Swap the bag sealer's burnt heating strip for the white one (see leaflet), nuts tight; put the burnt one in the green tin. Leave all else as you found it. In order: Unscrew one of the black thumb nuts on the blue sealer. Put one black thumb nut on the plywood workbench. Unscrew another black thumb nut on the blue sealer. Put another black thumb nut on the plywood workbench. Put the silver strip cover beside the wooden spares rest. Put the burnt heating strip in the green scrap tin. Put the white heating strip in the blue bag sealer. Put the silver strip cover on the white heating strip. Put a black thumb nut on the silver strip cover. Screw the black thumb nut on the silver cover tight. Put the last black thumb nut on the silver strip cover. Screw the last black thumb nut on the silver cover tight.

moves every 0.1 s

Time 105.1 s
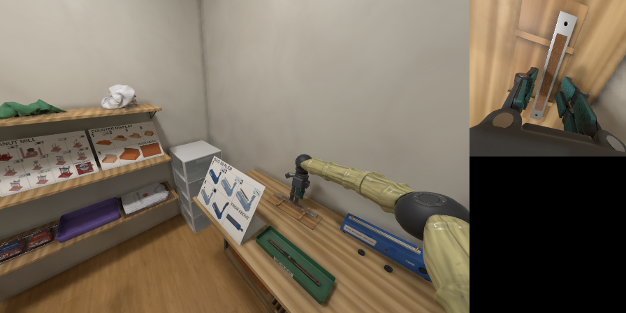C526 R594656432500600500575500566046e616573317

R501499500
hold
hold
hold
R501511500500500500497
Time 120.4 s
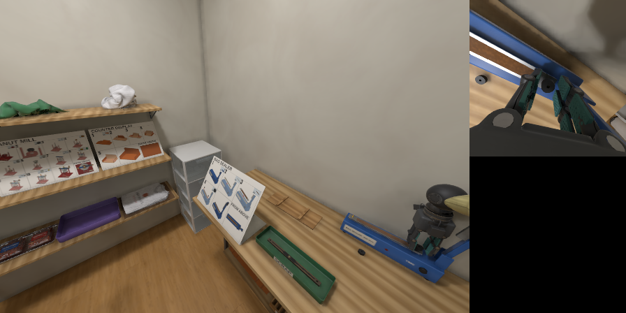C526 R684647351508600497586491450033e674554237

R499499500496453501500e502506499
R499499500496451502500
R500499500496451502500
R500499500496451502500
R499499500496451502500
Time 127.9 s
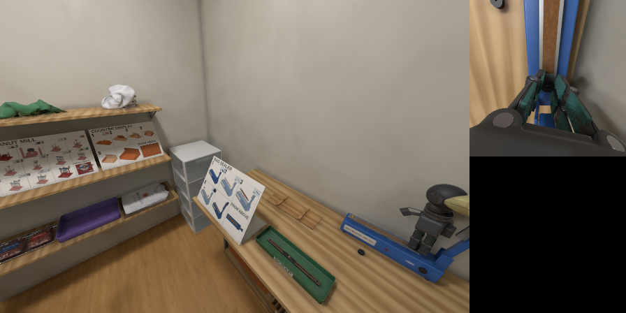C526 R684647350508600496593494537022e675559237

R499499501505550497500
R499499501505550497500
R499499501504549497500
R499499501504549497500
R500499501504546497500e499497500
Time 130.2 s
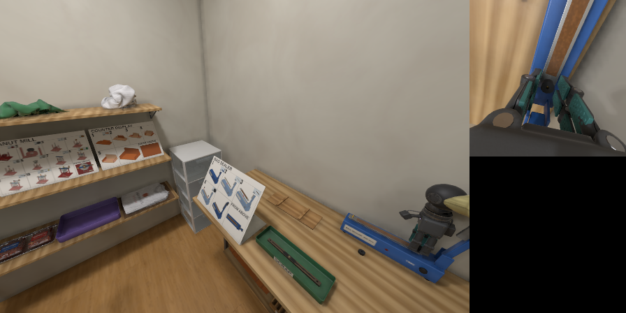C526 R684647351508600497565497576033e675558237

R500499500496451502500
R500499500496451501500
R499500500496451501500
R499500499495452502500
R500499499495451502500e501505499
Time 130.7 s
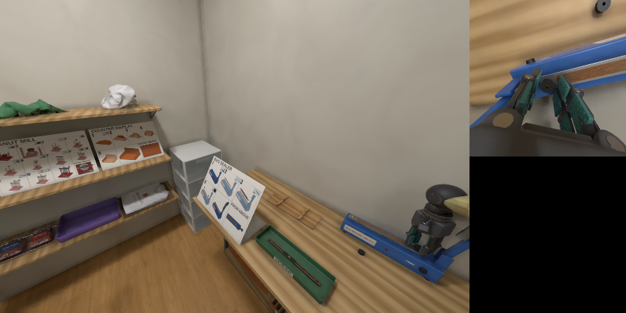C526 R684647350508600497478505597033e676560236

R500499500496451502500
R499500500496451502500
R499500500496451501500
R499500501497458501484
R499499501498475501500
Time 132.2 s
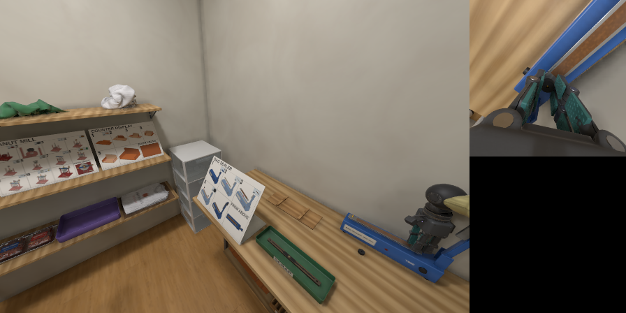C526 R684647351508600496547500588021e675560237

R499499501505550498500
R499499501505550497500
R499499501505550497500e500498498
R499499501505549497500
R499499501505549497500
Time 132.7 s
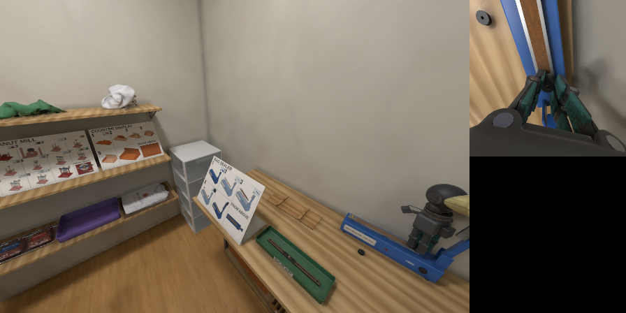C526 R684647351508600496599493513021e675558237

R499500501505550497500
R499500501505550497500
R499500501505550497500
R499499501504542498500
R499499501502522499500
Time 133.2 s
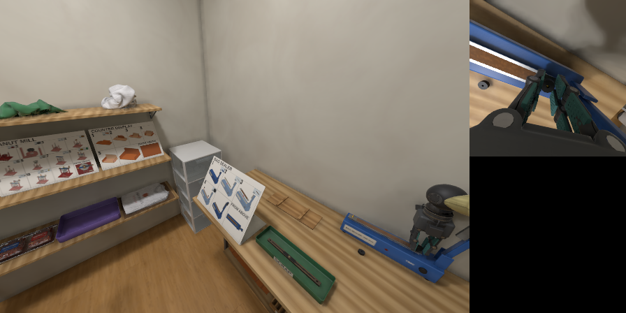C526 R684647351508600497574492433021e674555238

R499499501501506499500
hold
hold
R499499501498478500512
R499499501497457501500
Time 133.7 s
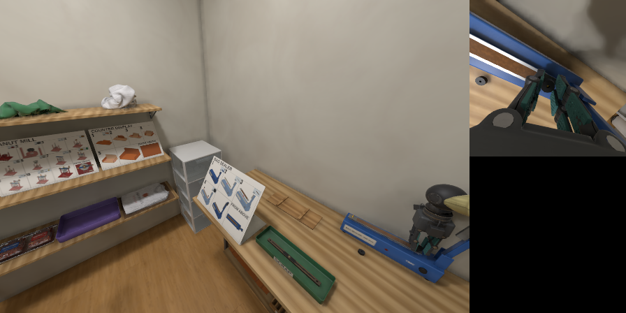C526 R684647351509600497586491450029e674555238

R499500501496451502500e503509496
R499500500496451502500
R500500500496451501500
R499499500496451501500
R499500499495451502500
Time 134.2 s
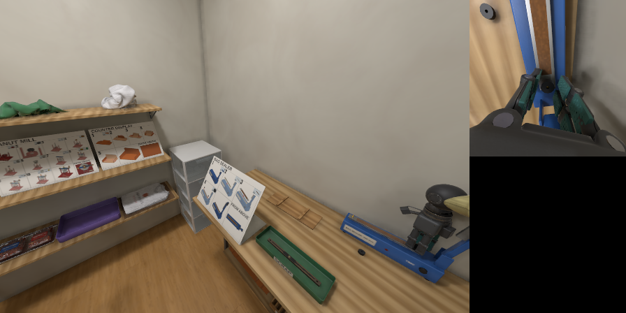C526 R684647351509600497591493541033e675558236

R499500499495451502500
R500500500496451501500
R500499500496451501500
R499499500496451502500
R499499500496451502500
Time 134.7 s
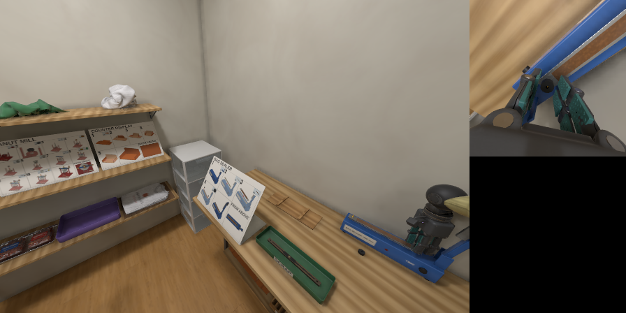C526 R684647351508600497520501598033e676560236

R500500500495451502500e501505499
R500500500495451501500
R499500500496451501500
R499499500496451502500
R499499500496451502500
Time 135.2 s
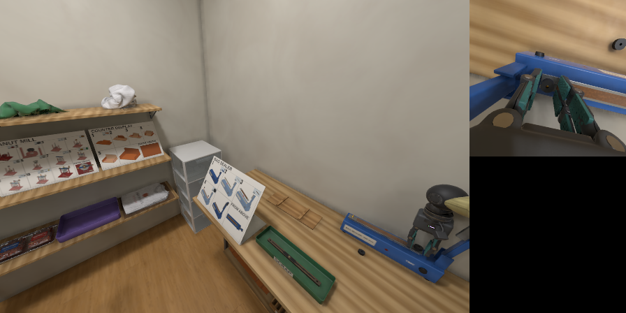C526 R684647351508600497433508574033e676562235

R500500500496454501484
R500500500497469501500e501505499
R499499500499489500500
R499499500501517499492
R499499500503539499500
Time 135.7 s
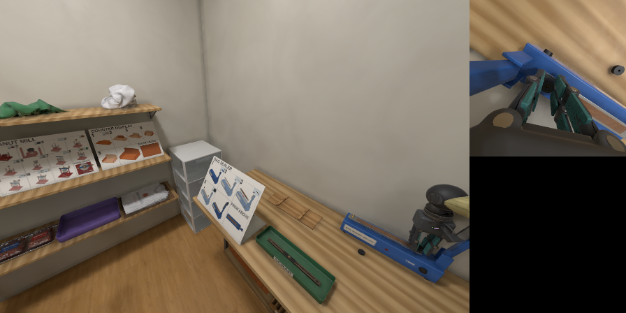C526 R684647350508600497421509561022e676563235

R499499501504548498500
R499499500505550498500
R499499500505550498504
R499499500505550498500e500499500
R499499501505550498500
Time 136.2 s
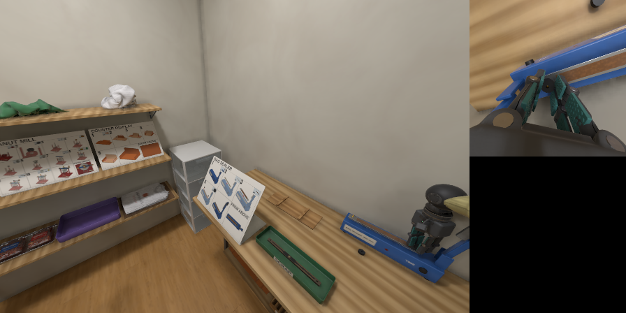C526 R684647350508600496505503600021e676561236

R499499501505550498500
R499499501505549498500
R498499501505549497500
R499499501505550497500
R499499501505550497500e500498498
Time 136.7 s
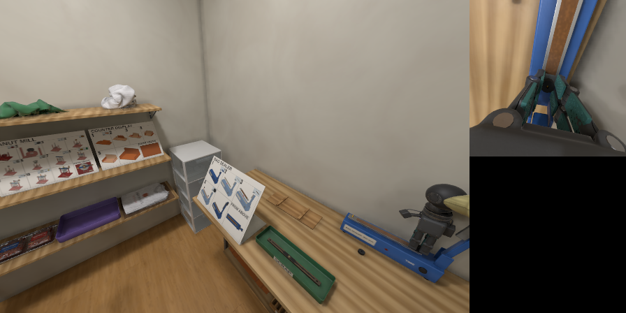C526 R684647351508600496584496554021e675558237

R499499500505549497500
R499499500505549497500
R499499501505550497500
R499499501505550497500
R499499501504550497500
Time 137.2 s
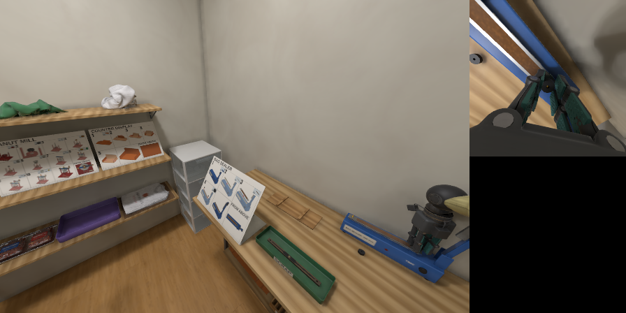C526 R684647351508600497592491462021e675556237

R499499501504546498500
R499499501503528498500
R499499501501510499500
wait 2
R499499500500500500500
hold
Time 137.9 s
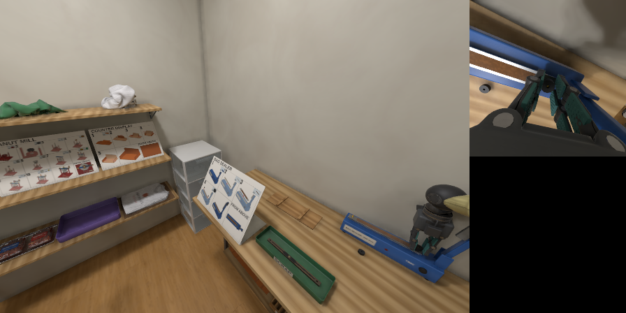C526 R684647350508600497572492432021e674555238

hold
hold
R499499501498479500511
R499499501497459501500
R499499501496452502500
R500500500496451502500
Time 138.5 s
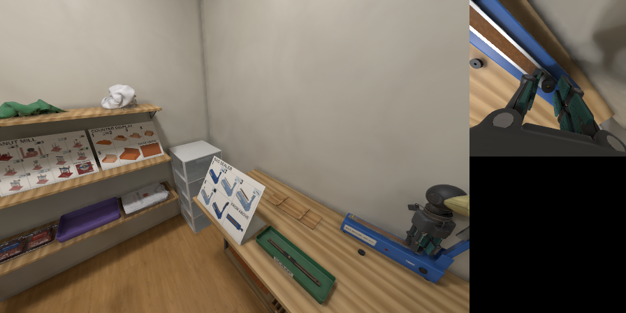C526 R684647351508600497596491474033e674556237

R499499500496451502500
R499499500495451501500
R499499500496451501500
R499500500496451502500
R499500500496452502500e502507498
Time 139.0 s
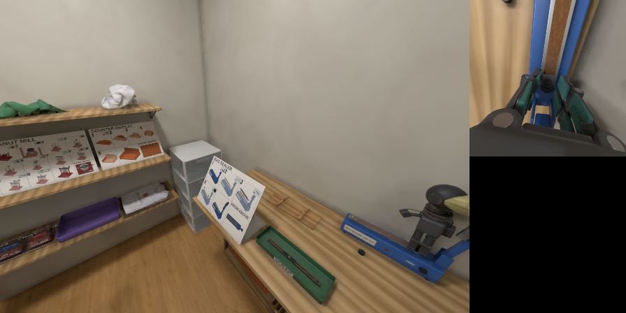C526 R684647351508600497577495564033e675558236

R500500500495452501500
R500500500495451501500
R499499500496451502500
R499499499496451502500
R500499499496451502500
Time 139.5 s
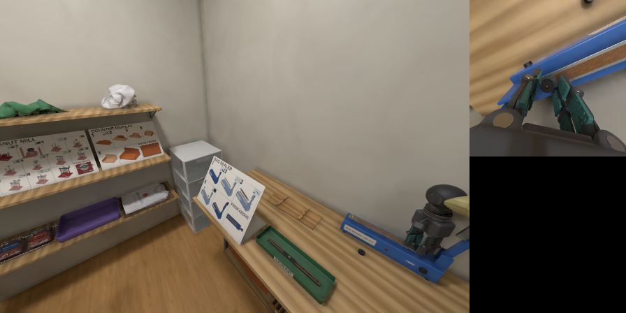C526 R684647351509600497494503600033e676560236

R500500500496451502500
R499500500495451501500
R499499500495451501500e501505500
R499499501496453502484
R500500500497468501500
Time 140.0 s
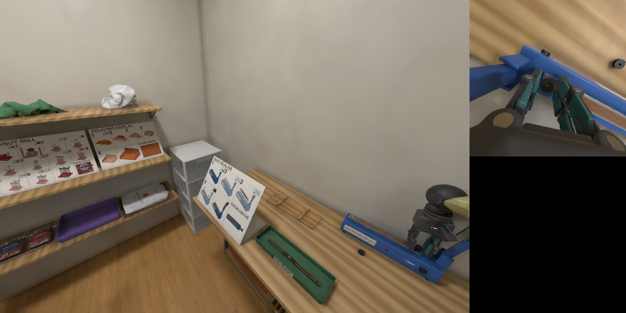C526 R684647350508600497416509554026e676562235

R500499500499487500500
R499499501501513499500
R499499501503537498500
R499499501505548498492
R499500501505550498500
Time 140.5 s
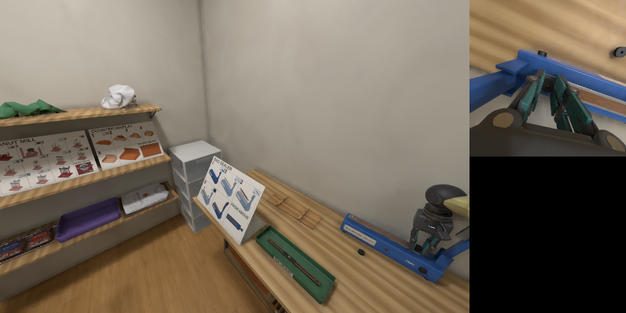C526 R684647350509600497440508579022e676561236

R499500501505550498500e500500500
R499499501505550498500
R499499501505550498500
R499499501505550498500
R499500501506549498504
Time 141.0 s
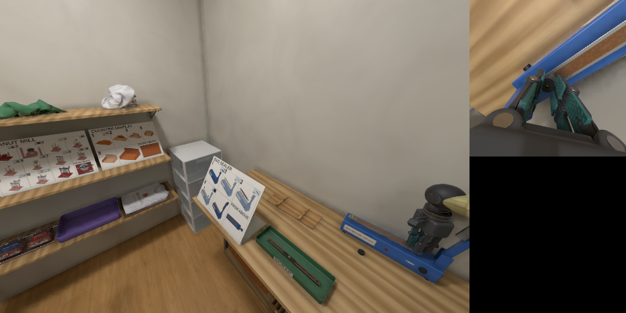C526 R684647351509600496531501595022e675560237

R499500501506549498500
R499500501505550498500
R499499501505550498500
R499499501505550497500e500498499
R499499501505550497500
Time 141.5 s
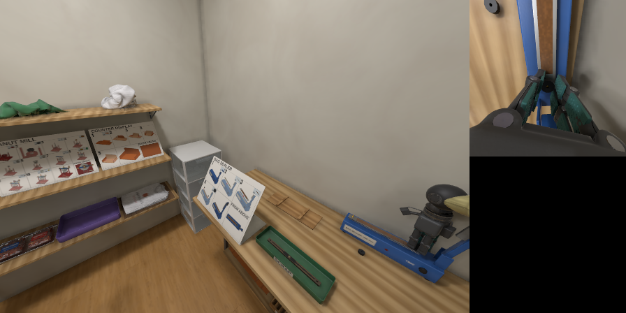C526 R684647351508600496595494529022e675558237

R499500501505549497500
R499500501505549497500
R499500501505550497500
R499499501504548498500
R499499501503531499500
